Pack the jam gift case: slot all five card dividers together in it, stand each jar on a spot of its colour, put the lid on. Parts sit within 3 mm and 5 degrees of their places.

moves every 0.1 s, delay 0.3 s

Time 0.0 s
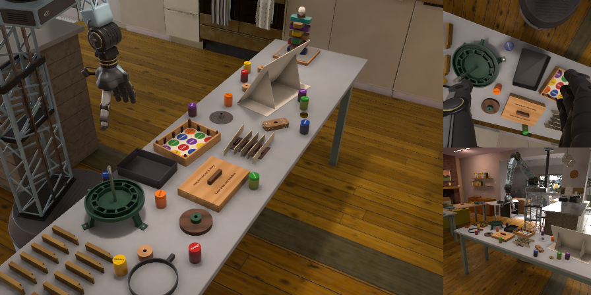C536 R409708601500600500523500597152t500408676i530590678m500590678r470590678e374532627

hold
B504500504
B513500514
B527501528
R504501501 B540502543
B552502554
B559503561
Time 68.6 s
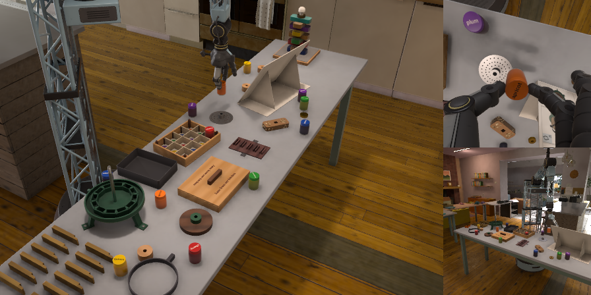C536 R502752735502600505537495593036t500468676i530598675m500528678r470598675e487569724

R467507455e502509438
R467507455e499510440
R467507455e496511443
R468507456e494511444
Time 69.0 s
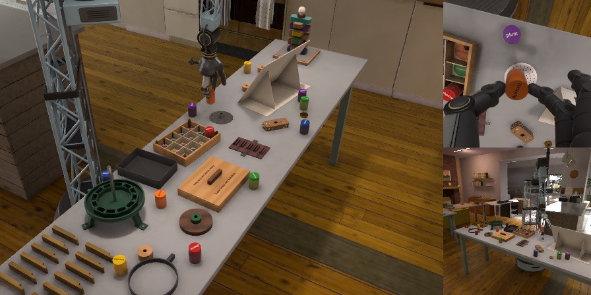C536 R490755719502600505537495593036t500468676i530595676m500528678r470595676e489570707

R469508457e492512447
R471508461e491513452
R478508470e492511463
R485506480e494509475
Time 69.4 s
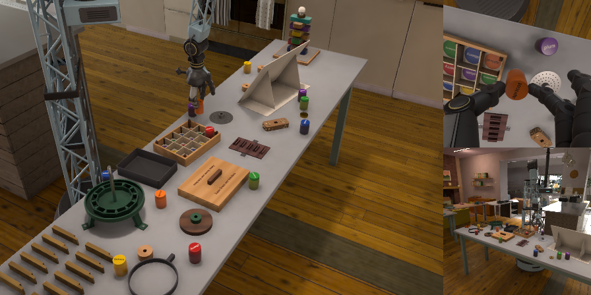C536 R477758700502600505537495593036t500468676i530595676m500528678r470595676e488575682

R492504490e497506488
Re500500499
hold
hold
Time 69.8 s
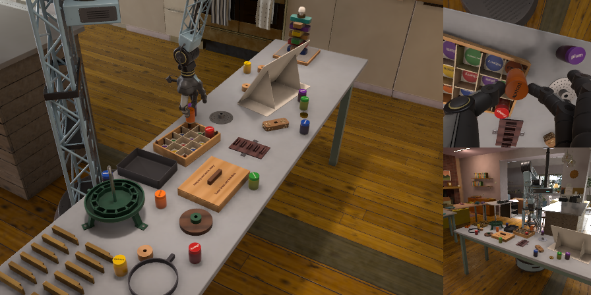C536 R469761689502600505537494593036t500468676i530595676m500528678r470595676e485579666

hold
hold
R500507500
R499516501
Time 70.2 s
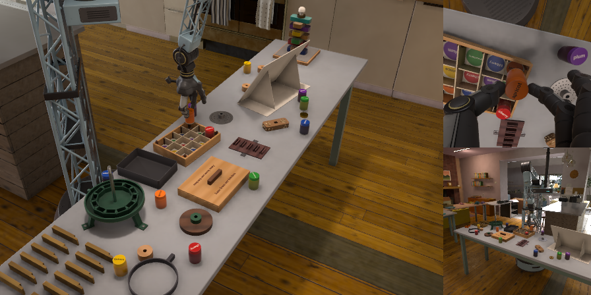C536 R469761689502600505537495593036t500468676i530595676m500528678r470595676e485580665

R499525500
R499528500
R500524500499500500500
R499516500
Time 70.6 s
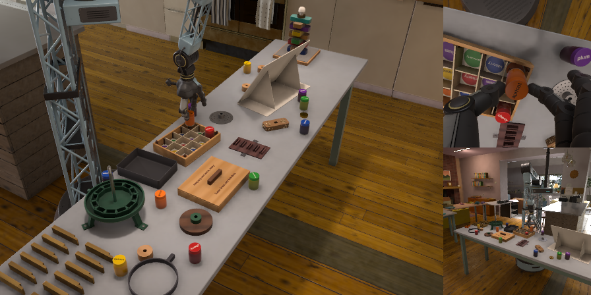C536 R469766689502600505537495593036t500468676i530595676m500528678r470595676e486583665

R500507500
hold
hold
hold
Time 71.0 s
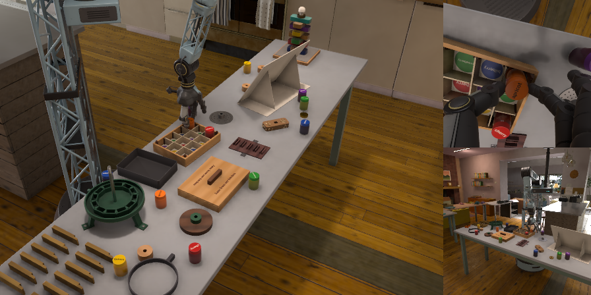C536 R469775689501600504537496593036t500468676i530595676m500528678r470595676e488594666

R500500501500499500500t500506499m500492498
R500500500500498500500t500502499m500497499
Rt500499500m500501500
hold
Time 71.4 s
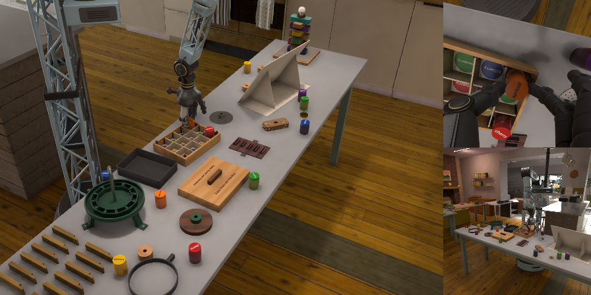C536 R469775689502600504537496593036t500468676i530595676m500528678r470595676e488594666

Rt500499500m500501500
R500499500t500499500
R499493500500501500500t500497500m500503500
R499486502t500493500i500510495m500507500r500510495
R500480511t500492500i500519489m500509500r500519489
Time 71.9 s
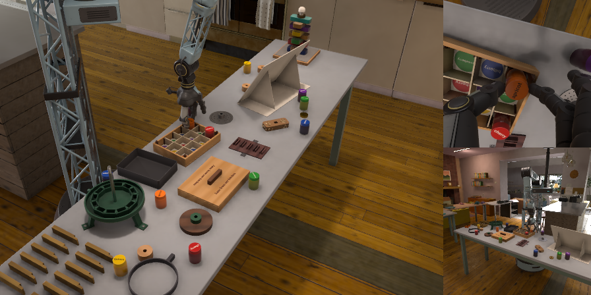C536 R469775689501600504535496594040t500467676i530595676m500530678r470595676e488593666

R501480522500498500500t500494500i500520488r500520488
R501487536500494500500i500518488r500518488e507489531
R501494545500490500500i500511492r500511492e510497541
R501499550501489500500i500508494r500508494e512500552
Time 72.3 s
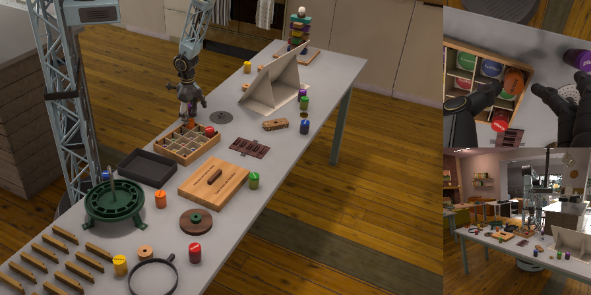C536 R468768693502600504535495594055t500460676i530611667m500538678r470611667e489587671

R501500551501489500500e510502556
R500503548500489500500i500503497r500503497e508504552
R500506541500491500500i500501499e506506546
R501506531500494500500i500501499e504505534
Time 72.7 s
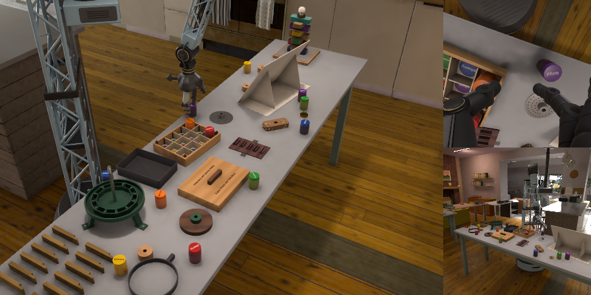C536 R469766709501600505523495597057t500459676i530623659m500539678r470623659e492586684

R501505522i500504497e502505522
R500503511501499500500i500503497e501503510
Ri500501499e500503503
hold
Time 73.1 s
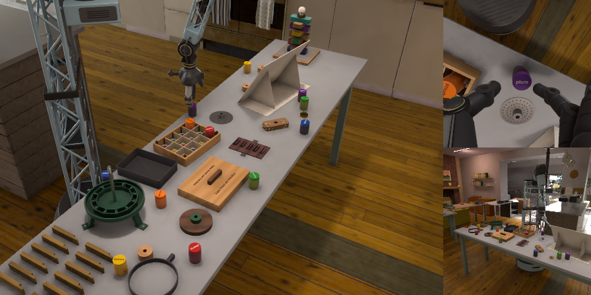C536 R469769726501600505512495599057t500459676i530623658m500539678r470624657e494588705

hold
R502505501t500501500m500498500
R503512502t500505500m500495500
R502517501m500495500e503517502
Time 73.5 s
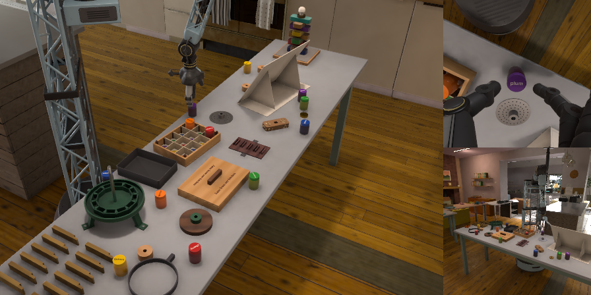C536 R469769727501600506512494599057t500459676i530625657m500539678r470624657e494589706

R501517501t500505500m500495500e503517499
R500512500t500505500m500495500e502513499
R500506500t500505500m500495500e501507499
Rt500505500m500495500e500502500
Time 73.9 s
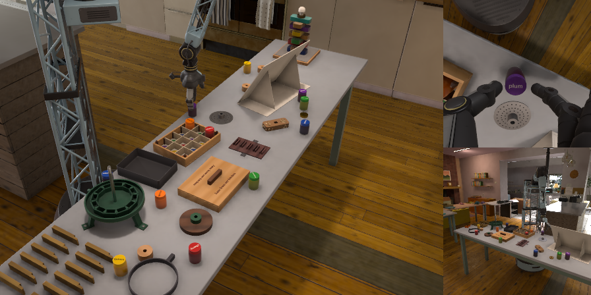C536 R470774727500600506512494599050t500462676i530624657m500535678r470624657e495593707

Rt500499500m500495500
R499500500t500498500m500495500
Rt500502500m500496499r500499501e500501499
Rt500507499i500496503m500494498r500495504
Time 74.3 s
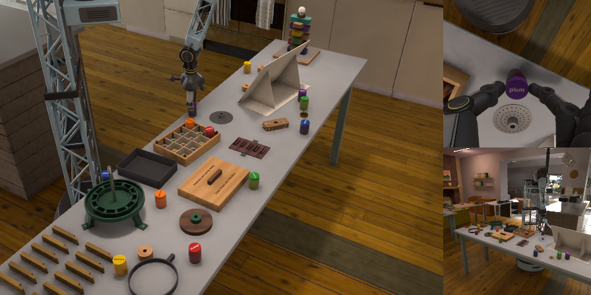C536 R470777727501600506512494599039t500467676i530624657m500530678r470624657e495596707

R500499500t500507499i500493506m500496498r500493506
R500491500t500506499i500493506m500495498r500492506
R500481500i500492506m500493498r500492506e497481501
R500467499i500492506r500492506e494466501
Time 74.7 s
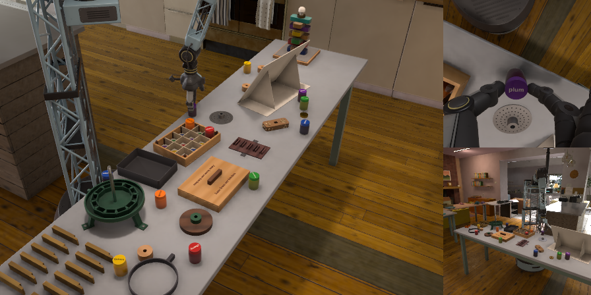C536 R469777727501600506512494599037t500467676i530622659m500528678r470622659e495596707

R499458497499500500500t500505499i500492506m500492498r500492505e491456500
R496454488t500506499i500492505m500491498r500492505e488453491
R491458477t500507498i500492505m500490497r500492505e487458478
R486471462t500508498m500489497r500492504e489472462
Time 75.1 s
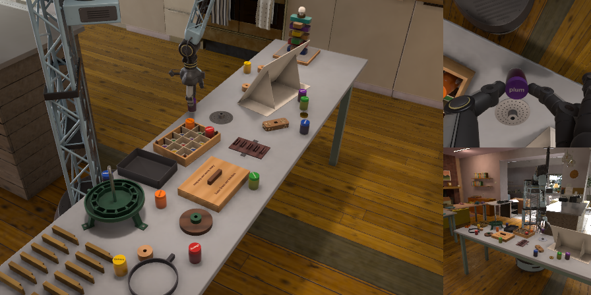C536 R469767727501600506512494599037t500468676i530613666m500528678r470612666e494589707

R483485453i500494504m500488497r500492504e491488451
R481497448i500494503r500493504e492501445
R480503448i500496502r500495503e491507443
R480506448r500495503e490509445
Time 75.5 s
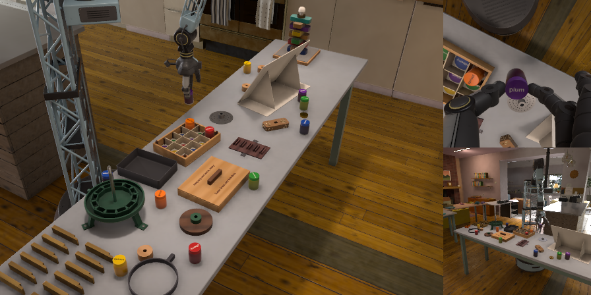C536 R465753716501600505512495599036t500468676i530605672m500528678r470602672e490572698

R481507448t500508498i500498501e487509446
R481507448e484509447
R480507448e481508447
R480507448e479507449
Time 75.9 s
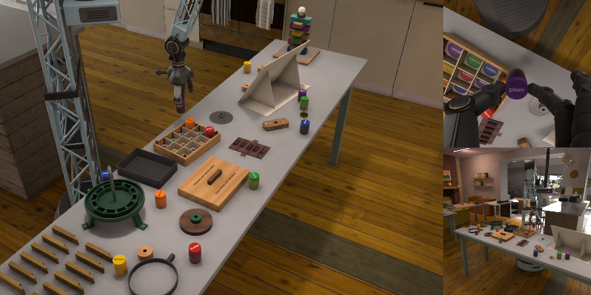C536 R458754695501600505512495599036t500468676i530600674m500528678r470596676e486574675

R481508449e477507452
R482509451e476507455
R483509456e476507459
R487508466e481506469
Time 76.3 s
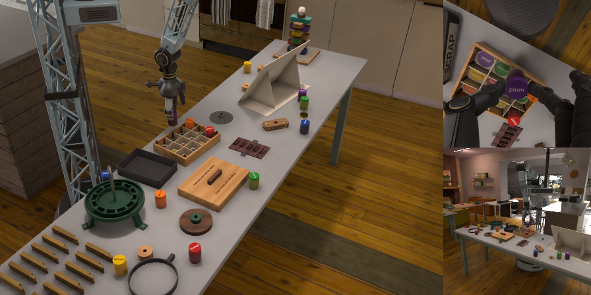C536 R449758671501600505512495599036t500468676i530598675m500528678r470594676e476578648

R491506476e487505480
R496503489e494502491
Re499501499
R500499500
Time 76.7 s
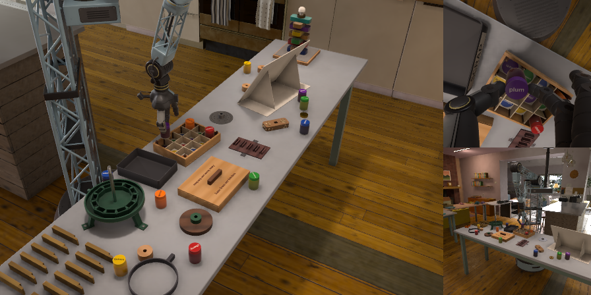C536 R444761656501600505512495599036t500468676i530598675m500528678r470594677e468580633

R500499500
R500501500
R500508499
R499515498
